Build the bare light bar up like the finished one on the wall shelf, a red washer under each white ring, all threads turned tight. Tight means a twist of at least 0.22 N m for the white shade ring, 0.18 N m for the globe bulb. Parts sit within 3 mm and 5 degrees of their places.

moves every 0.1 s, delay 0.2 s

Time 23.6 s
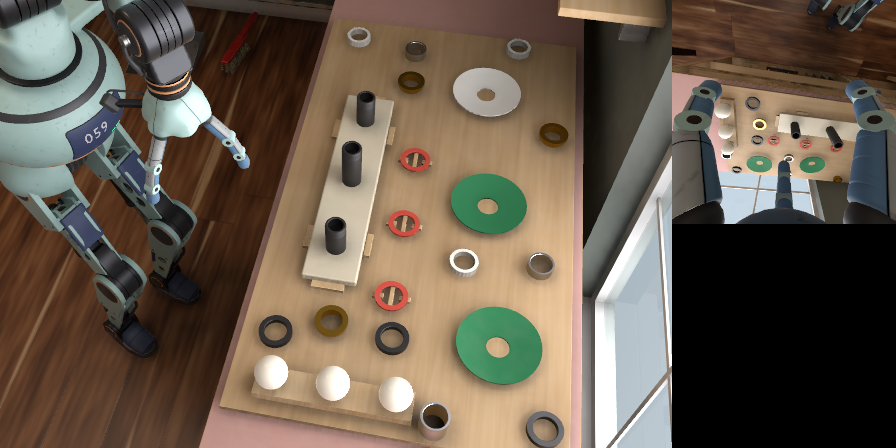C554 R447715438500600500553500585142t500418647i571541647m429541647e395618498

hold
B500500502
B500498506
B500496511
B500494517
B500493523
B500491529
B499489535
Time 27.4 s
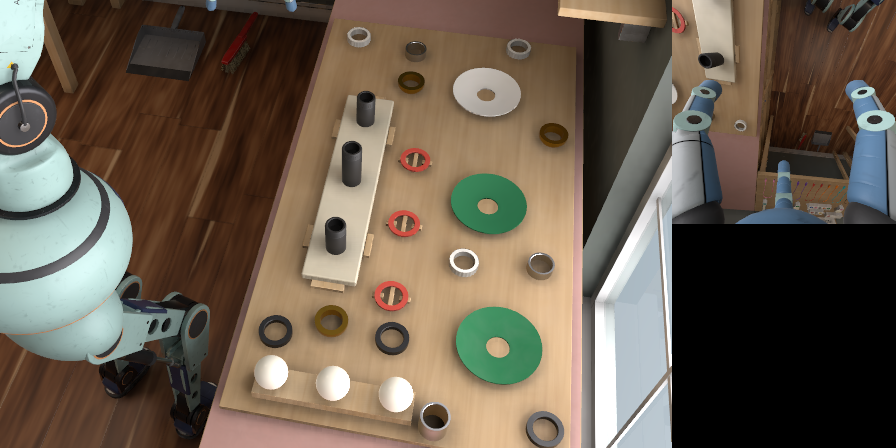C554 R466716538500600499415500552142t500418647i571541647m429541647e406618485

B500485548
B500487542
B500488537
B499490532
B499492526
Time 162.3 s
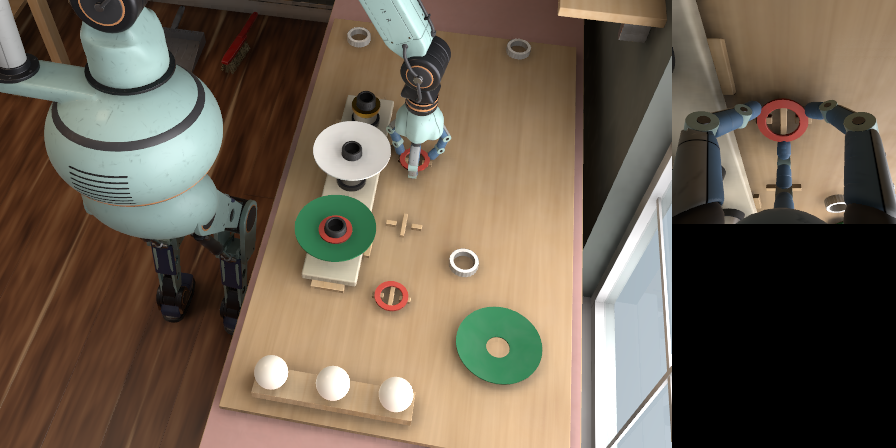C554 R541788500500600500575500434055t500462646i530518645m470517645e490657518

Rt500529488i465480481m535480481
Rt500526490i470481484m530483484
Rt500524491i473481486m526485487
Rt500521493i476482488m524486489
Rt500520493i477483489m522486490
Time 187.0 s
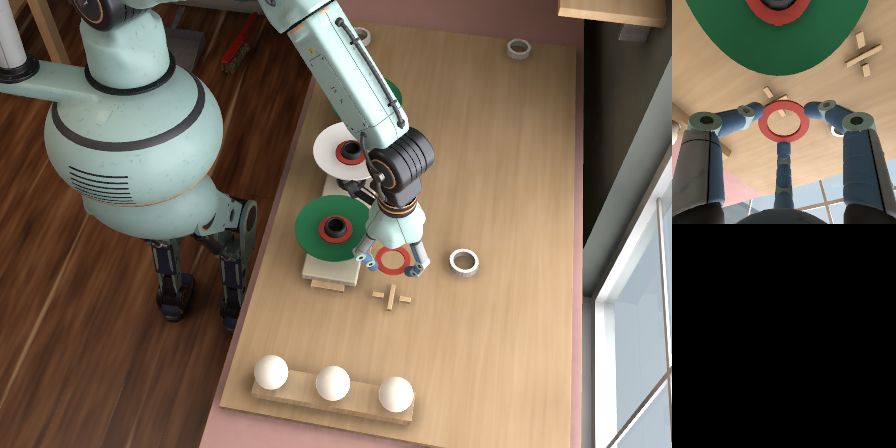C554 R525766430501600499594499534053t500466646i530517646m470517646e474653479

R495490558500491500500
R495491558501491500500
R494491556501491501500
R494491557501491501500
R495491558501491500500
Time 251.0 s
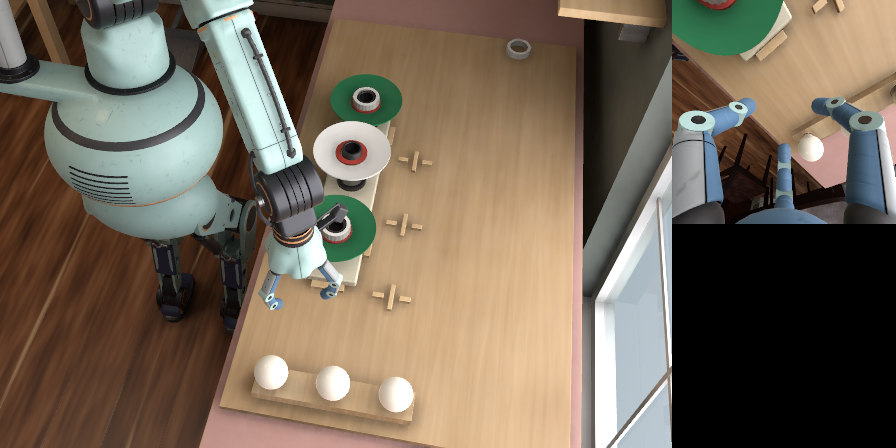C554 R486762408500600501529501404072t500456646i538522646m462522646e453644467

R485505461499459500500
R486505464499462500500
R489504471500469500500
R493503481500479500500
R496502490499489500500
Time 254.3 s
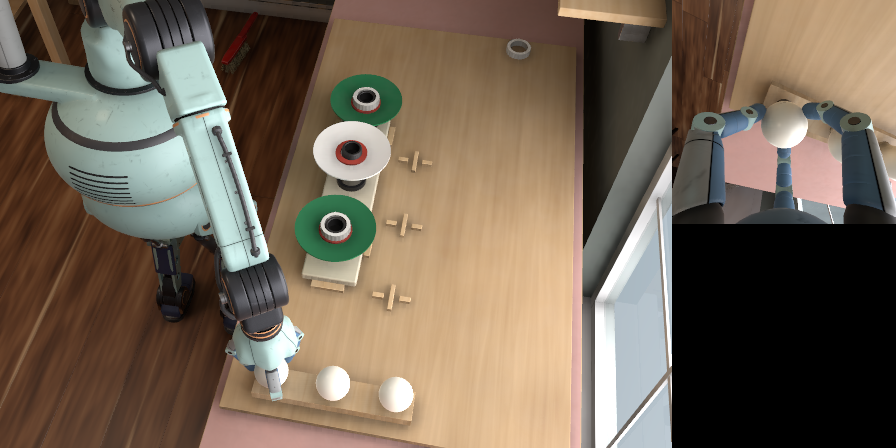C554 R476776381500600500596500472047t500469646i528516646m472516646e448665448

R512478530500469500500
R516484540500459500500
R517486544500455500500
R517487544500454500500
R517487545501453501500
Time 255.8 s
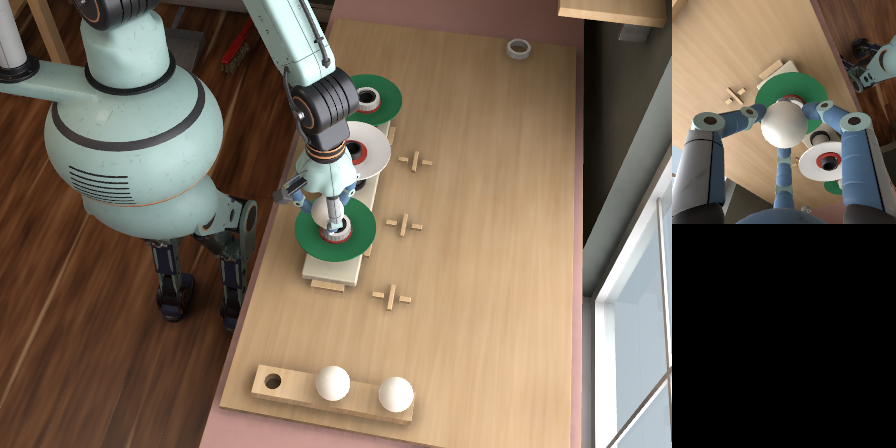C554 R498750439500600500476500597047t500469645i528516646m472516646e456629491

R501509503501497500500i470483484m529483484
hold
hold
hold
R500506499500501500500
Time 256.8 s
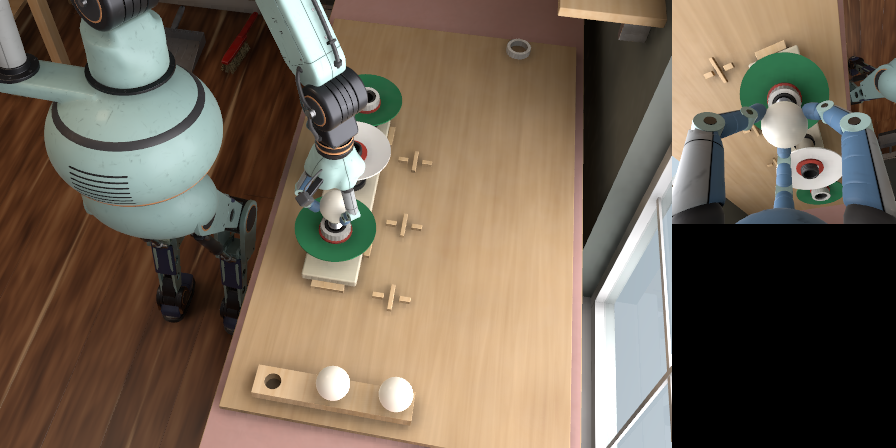C554 R501757447500600500451500587047t500469645i528516646m472516645e460632492

R500500500500541500500
R500500500500552499500
R500500500500556499500
R500500500500558500500
R500500500500559500500
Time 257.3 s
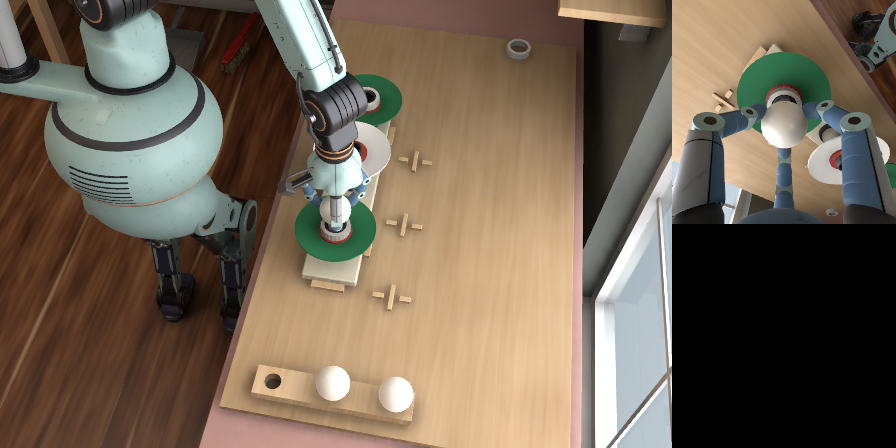C554 R501759447500600501496499600047t500469645i528515646m473517645e461633491

R500500500500558500500
R500500500500558500500
R500500500500557500500
R500500500500558500500
R500501500500557500500
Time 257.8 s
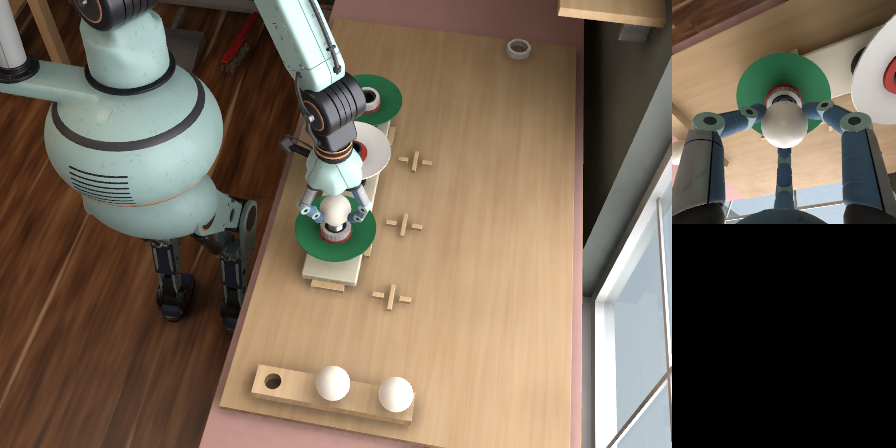C554 R501759447500600500587500550047t500469645i528515646m473517645e461633491

R500501499500558500500t500524490i469484484m529482485
R500500499500559500500
R500500499500559500500
R500501499501557500500
R500501499501557500500
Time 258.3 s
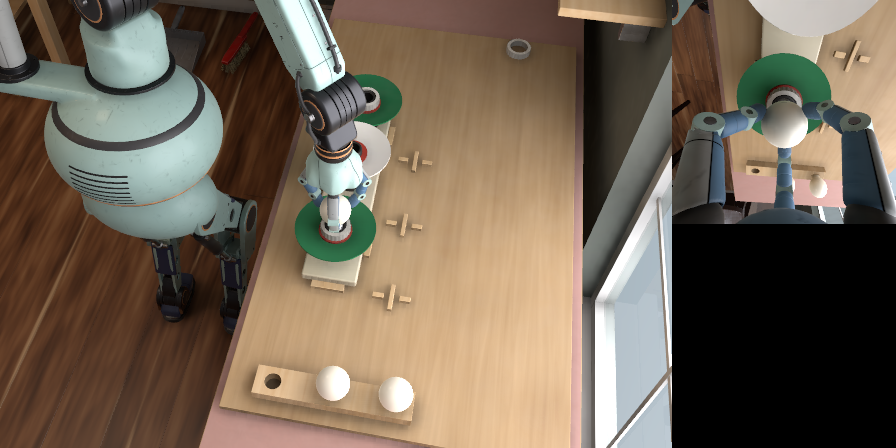C554 R501759447500600500578500438047t500469645i528515646m473516645e461633491

R500501499500558500500
R500501499500558500500
R500501499500558500500
R500501499500558500500
R500501499500557499500
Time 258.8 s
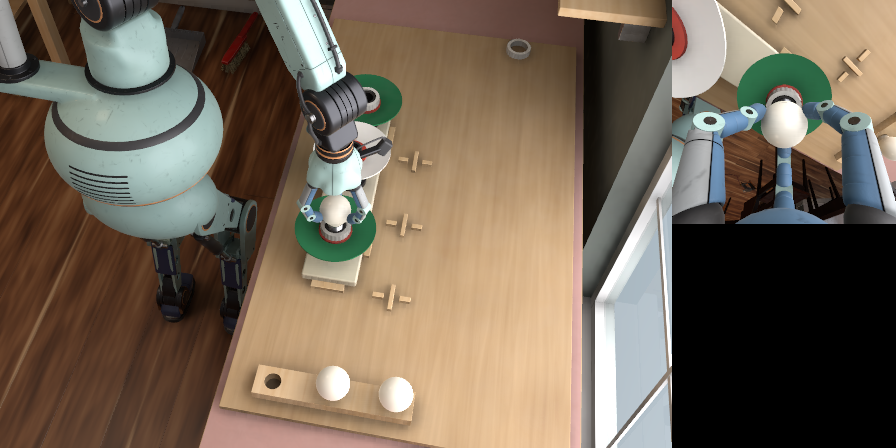C554 R501759447500600500492500400047t500469646i528515646m473516645e461633491

R500501499500558499500
R499501499501558500500
R499501499501558500500
R499501499500559500500
R499501500500559500500
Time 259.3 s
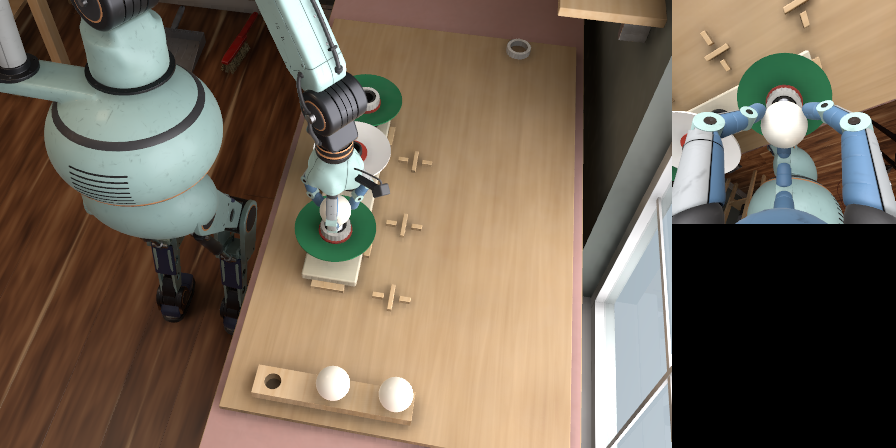C554 R501759447500600500405500470047t500469646i528515646m472516645e461633491

R500501500500554500500t500518493i477487490m523487490
R500501500500534500500t500506499i492495498m508495498
Rt500499500i501500500m499500500
R499500500500491499500t500497500i502502500m497501500
R500500500500474500500t500496500i503502500m497502500
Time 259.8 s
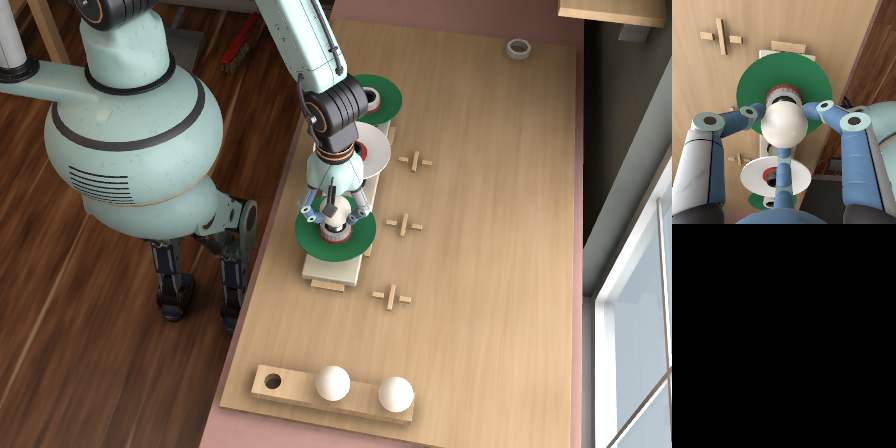C554 R501759447500600500420499560048t500468646i528516646m472516646e461633491

R500500500500458500500m498502500
R500499500500447500500i502501500
R500499500499443500500t500498500i502501500m499501500
R500499500499442500500i502502500m498501500
R500500500500441500500m498501501
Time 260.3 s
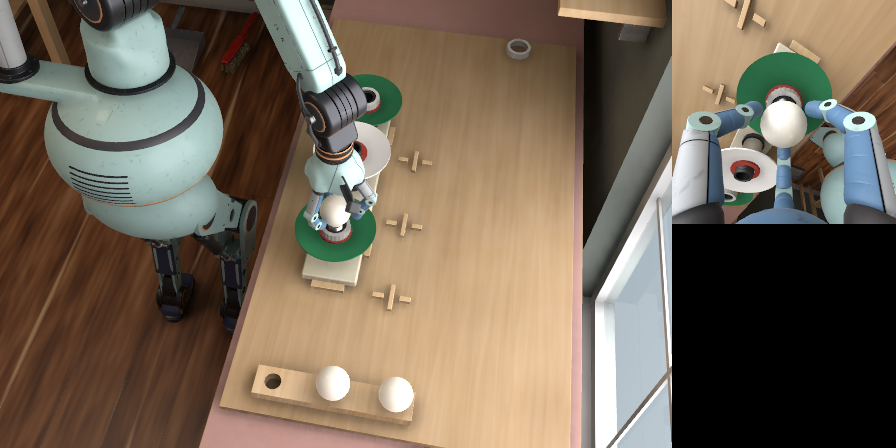C554 R501759447500600500400500509056t500464646i531518646m468518646e461633491

R500500499500441500500t500499501
R500500499500442500500
R500500500500442500500t500499500
R500500500500441500500
R500500500500442500500
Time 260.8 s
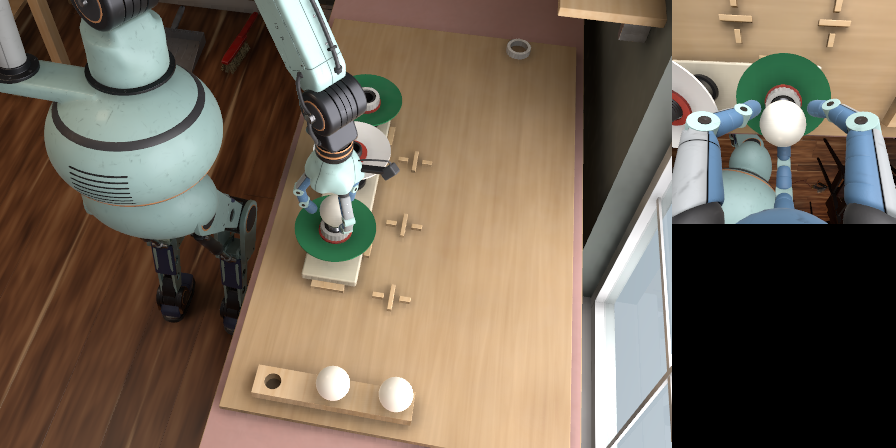C554 R501759447500600500446500416061t500462647i533519646m466520647e461633491

R500500500500442500500
R500500500500442500500
R500500500500441501500
R500500500499442501500
R500500500499442500500
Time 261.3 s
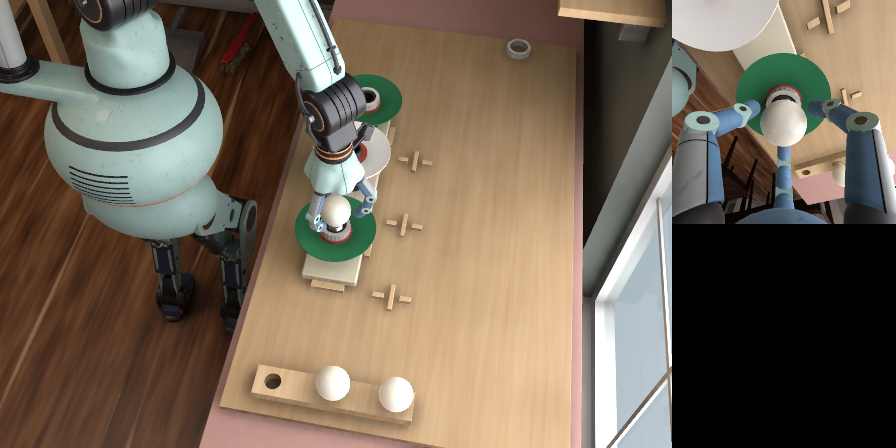C554 R501759447500600500541500409062t500461646i533519646m466520647e461633491

R500500500500441500500
R500500500500441500500
R500500500500442500500
R500500500500441500500
R500500500500441500500
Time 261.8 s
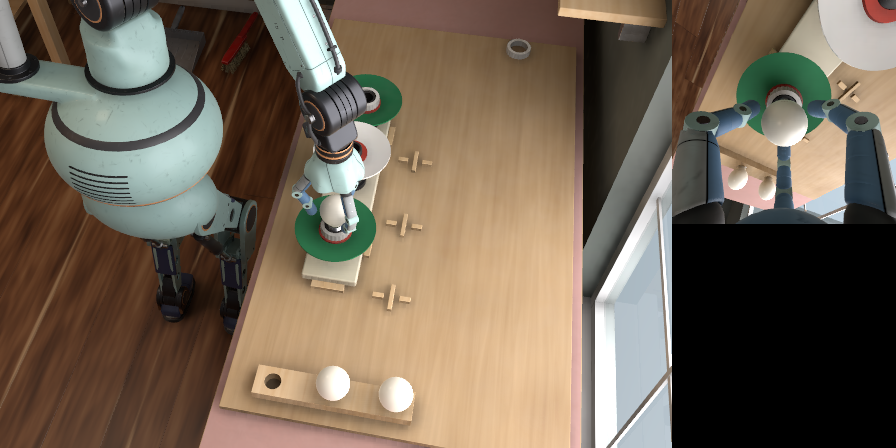C554 R501759447500600500600500505062t500461646i533519646m466520647e461633491

R500500500499443500500
R500500500499442500500
R500500500500441501500
R500500500500442501500
R500500500500442500500
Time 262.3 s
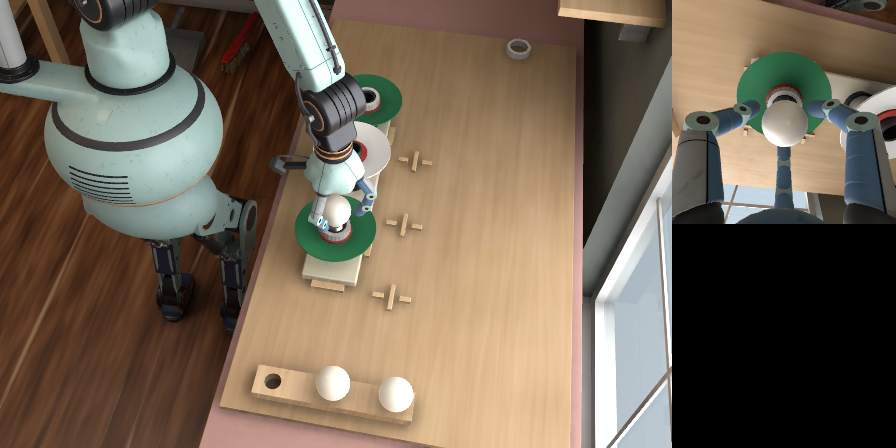C554 R501759447500600500540500591062t500461646i533519646m466520647e461633491

R500500500500445500500
R500500500500466500500
hold
R500500500500498499500
hold
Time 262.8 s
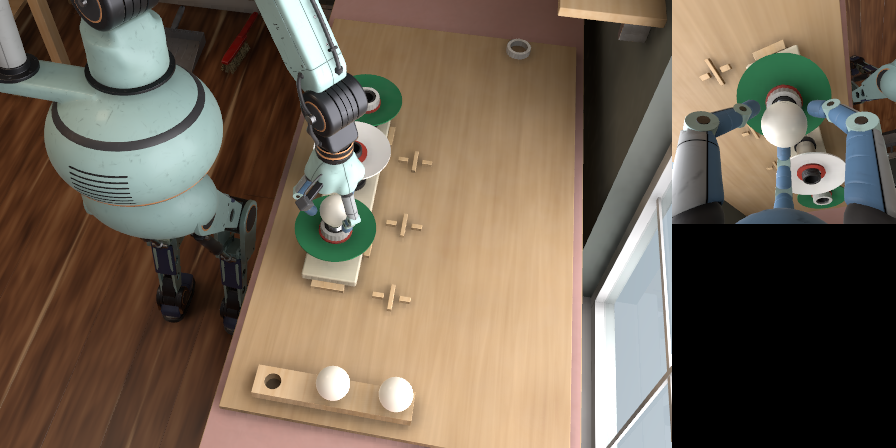C554 R501759447500600500452499588062t500461646i533519646m466519647e461633491

hold
R500500500500501500500t500504500i497498501m505497500
R500500500500504500500
R500500500500514500500t500505500i496498500
R500500500500527500500t500504500i496497500m505497500
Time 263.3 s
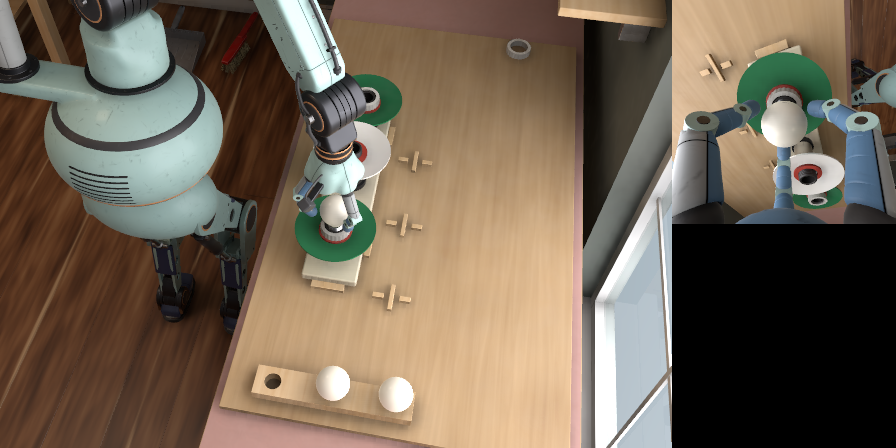C554 R501759447500600500448500586060t500462646i533519646m467519647e461633491

R500500500500541500500t500504500i495497500m501500500
R500500500500552500500t500504499i494496498m507496498
R500501500500557500500t500516494i479489491m521487490
R500501500500559500500t500525489i468483482m532480481
R500500500501559500500m531481483
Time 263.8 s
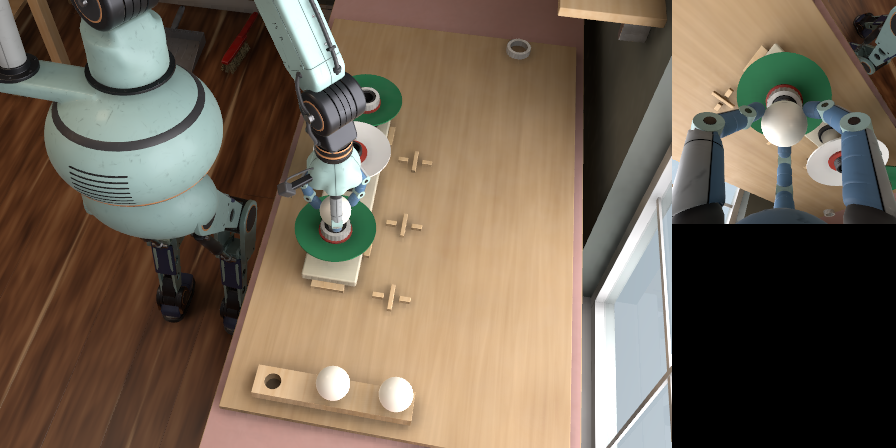C554 R501759447500600500505500600051t500467647i529516647m471518647e461633491

R500500500501559500500t500523491i470484485m529481485
R500500500500559500500t500522491i471485485
R500499500500559500500
R500500499500559500500m528482485
R500500499500558500500
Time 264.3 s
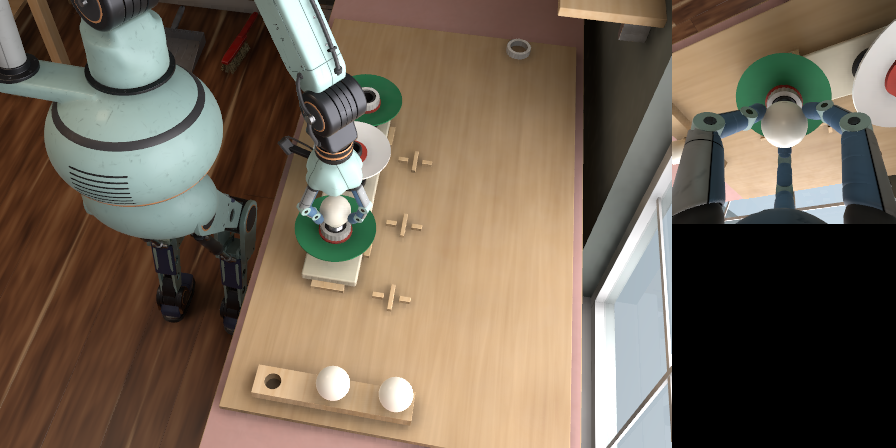C554 R501759447500600500591500541047t500469645i528515646m473517646e461633491

R500499500500558499500
R500500499500559499500
R500500499501559499500
R500500499501559499500
R500500499500559500500t500521492i470486486m527481486
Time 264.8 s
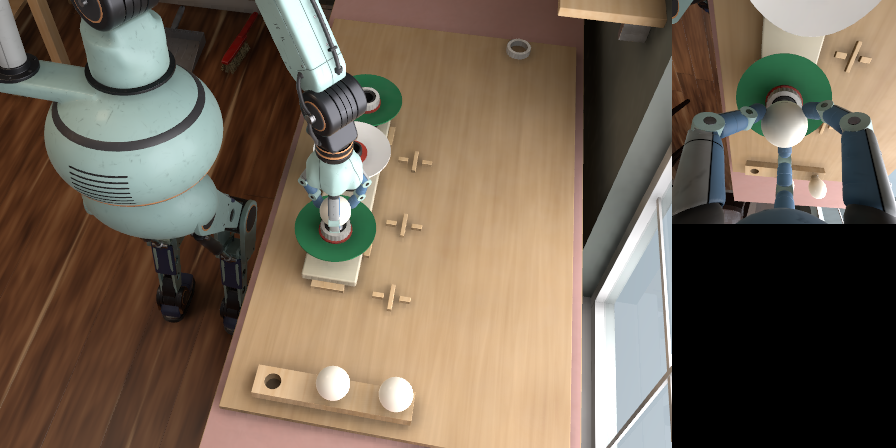C554 R501760447500600500579500438047t500469645i528515646m473517646e461633491

R500500499500558500500
R500500499500558500500
R500500499500559500500
R500500500500558500500i472487486m527483486
R499500500500559499500
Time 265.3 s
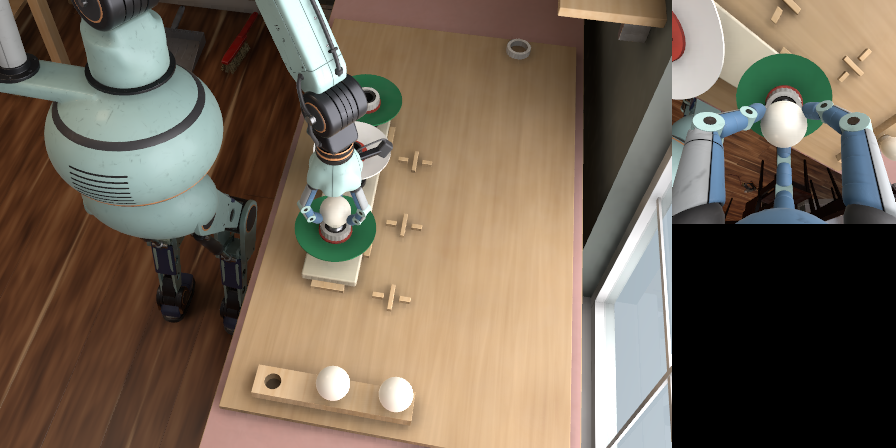C554 R501760447500600500491500400047t500468646i528515646m472516646e462633491

R499500500500559500500
R499500500500558500500
R500500500499559500500t500521492i473487487m527483487
R500500500500559500500
R500500500500558500500
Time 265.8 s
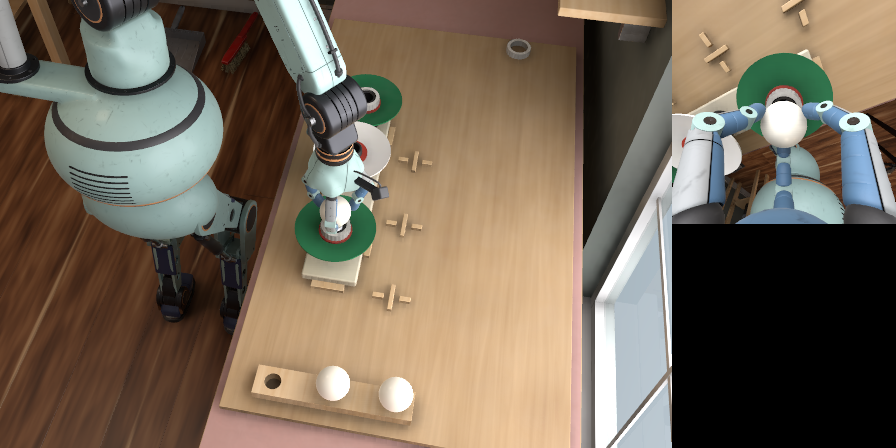C554 R501760447500600501408500462047t500468646i527516646m472516646e461633490

R500500500500555500500t500516494i479490491m520487491
R500500500500535500500t500505499i493496498m507495498
R500500500500512500500t500499500i501500500m499500500
R500500500500491500500t500497500i503501500m498501500
R500500500499474500500t500495500i504502500m496502500
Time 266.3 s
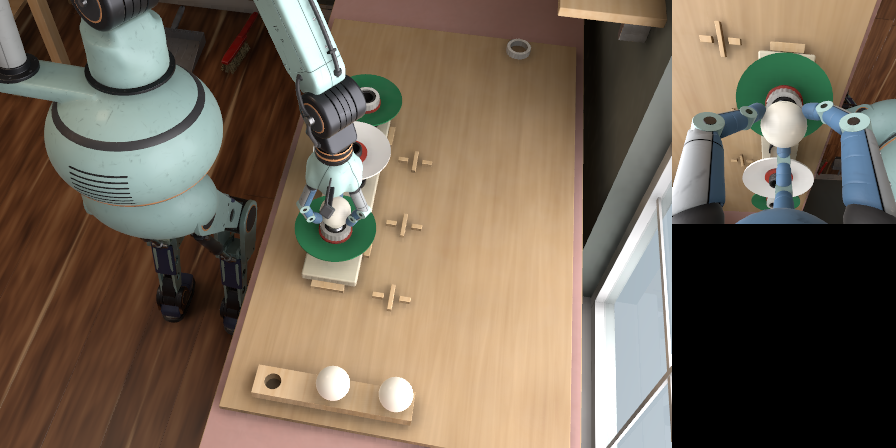C554 R501760447500600500422500562048t500468646i527516646m471516646e461633490

R500500500499459501500
R500500500500447501500t500498500
R500500500500442500500t500499500i502501500m499501500
R500500500500442500500t500499500i502501500m499501500
R500500500500443500500
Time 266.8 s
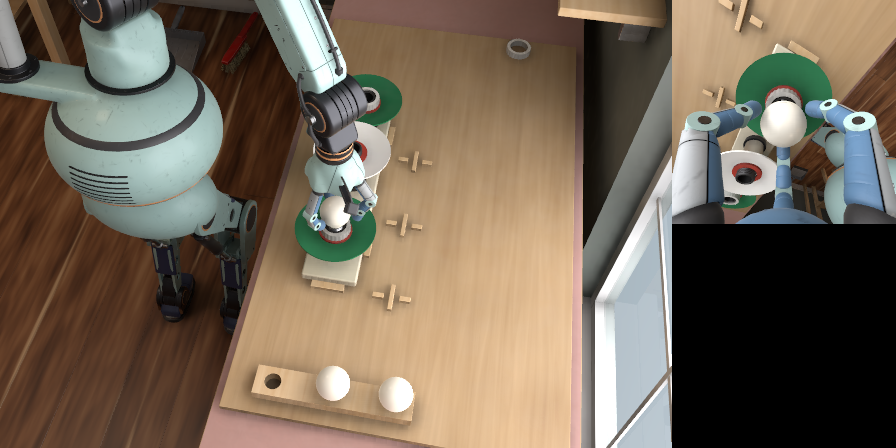C554 R501760447500600500403500523058t500463646i532518646m467518646e462633491

R500500500500442500500i501501500
R500500500500441500500
R500500500500442500500
R500500500500442500500
R500500500500442500500t500499500
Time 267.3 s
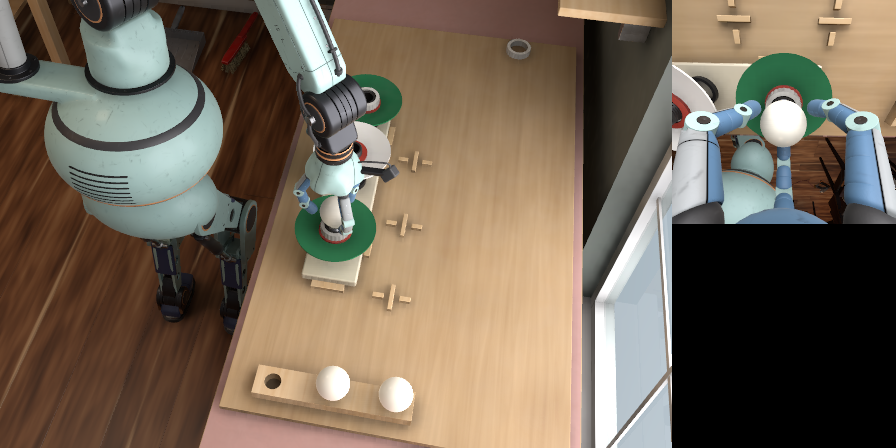C554 R501760447500600500445500417061t500462646i534519646m466519646e461633491

R500500500500442500500
R500500500500443500500
R500500500500442500500
R500500500499442500500
R500500500499442500500
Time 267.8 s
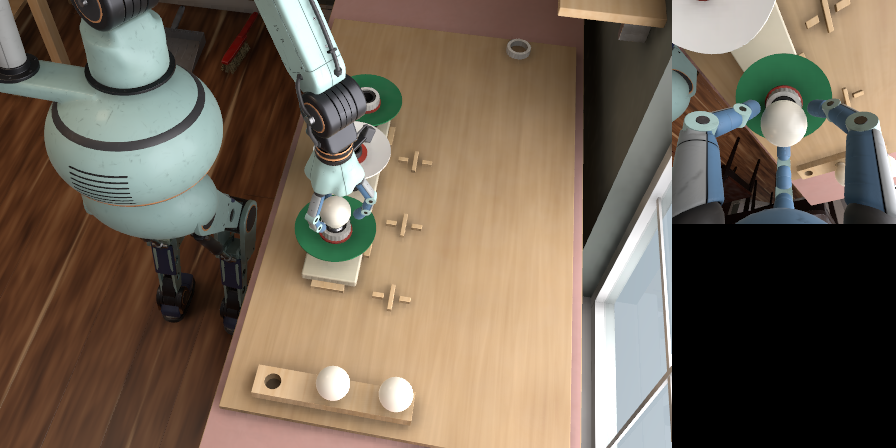C554 R501760447500600500538500408061t500461646i534519646m466519646e461633491

R500500500500442501500
R500500500500442501500
R500500500500442500500
R500500500500441500500
R500500500500441500500
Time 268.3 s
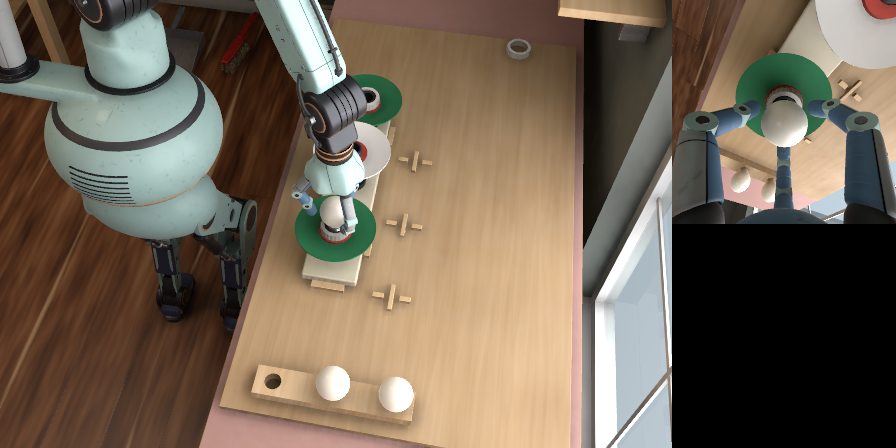C554 R501760447500600500600500492062t500461646i534519646m466519646e461633491

R500500500500442500500
R500500500499442500500
R500500500499442500500
R500500500500442500500
R500500500500441500500
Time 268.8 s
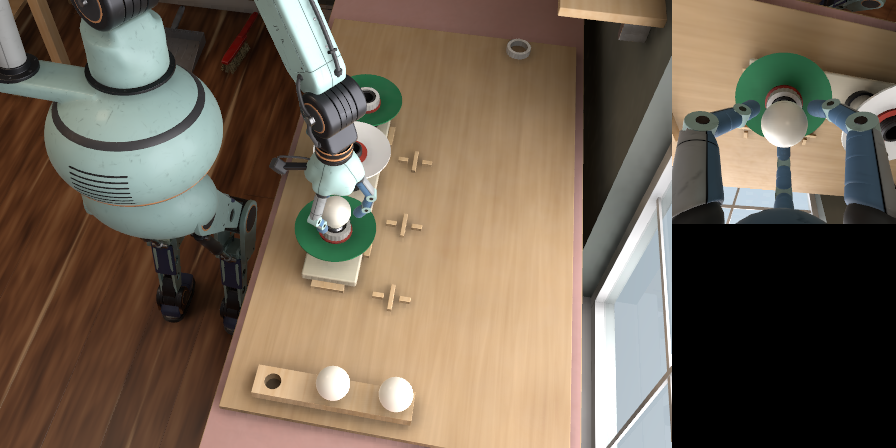C554 R501760447500600500543500590062t500461646i534519646m466519646e461633491

R500500500500446500500
R500500500500467500500
R500500500500488500500
hold
hold
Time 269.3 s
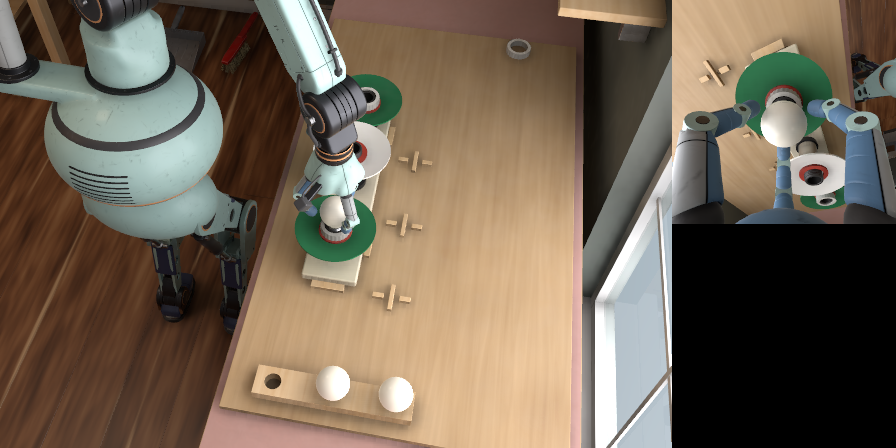C554 R501760447500600501452500588062t500461646i534519646m466519646e461633491

R500500500500501500500t500504500i496498500m504498500
R500500500500504500500
R500500500500514500500i496498500m504498500
R500500500500527500500t500504500i496498500m504498500
R500500500500541500500i496498500m504498500
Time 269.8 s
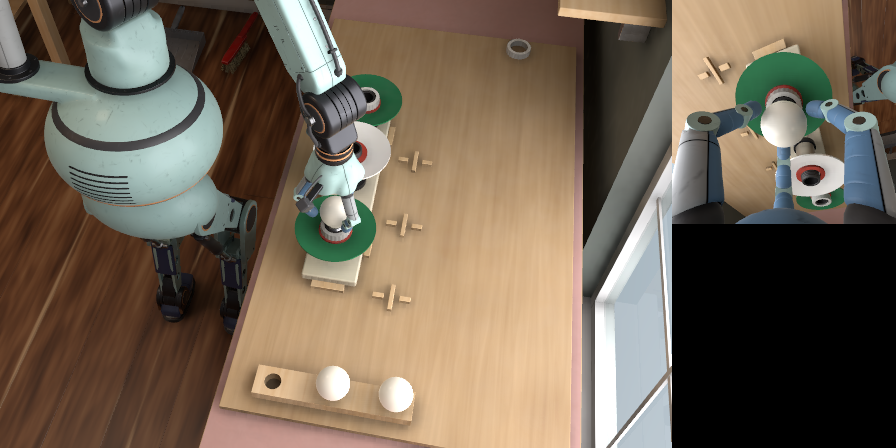C554 R501760447500600500452500588056t500464646i531518646m469518646e461633491

R500501499500552500500t500504500m499500500
R500501499500556500500t500505499i492496498m508494498
R500500500500558500500t500517494i477487490m523485489
R500500500500558500500t500526488i465480479m536479479
R500500500500559500500t500525489i466481481m534480480
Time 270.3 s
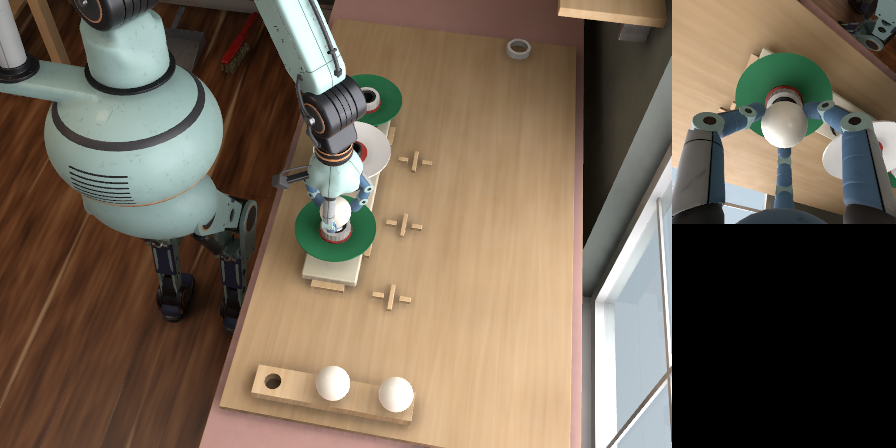C554 R501760447500600500529500596051t500467646i529517647m471518647e461633490

R500500500500559500500t500523490i469483483m531482483
R500500500500559500500t500521491i470485484m529482484
R500500500500558499500t500521492i471485485m528483485
R500500499500557499500t500520492i471486486m527483486
R500500499501558500500
